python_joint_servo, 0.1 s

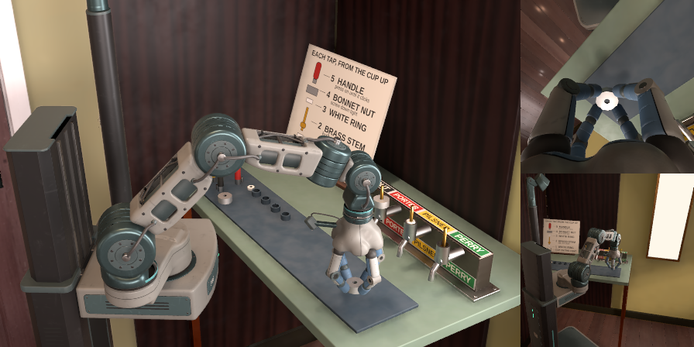R joints 99 -111 38 77 0 65 -22, 488 -64 76, 0 0 -100, 82 57 0, 32, tips 0 -26 156, 26 0 156, 0 25 156, -26 0 156. Torso joints 567. Base. Camera 382 -1356 1011, -6 88 -46, 100 6 -2
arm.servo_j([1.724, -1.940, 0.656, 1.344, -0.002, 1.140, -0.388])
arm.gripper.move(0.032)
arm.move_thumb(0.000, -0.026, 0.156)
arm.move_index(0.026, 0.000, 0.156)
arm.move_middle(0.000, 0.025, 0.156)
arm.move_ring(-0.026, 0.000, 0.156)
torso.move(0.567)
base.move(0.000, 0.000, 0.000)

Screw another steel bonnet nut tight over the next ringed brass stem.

arm.servo_j([1.666, -1.906, 0.620, 1.263, -0.004, 1.258, -0.789])
arm.gripper.move(0.017)
arm.move_thumb(0.000, -0.016, 0.153)
arm.move_index(0.011, 0.000, 0.150)
arm.move_middle(0.000, 0.010, 0.150)
arm.move_ring(-0.011, 0.000, 0.150)
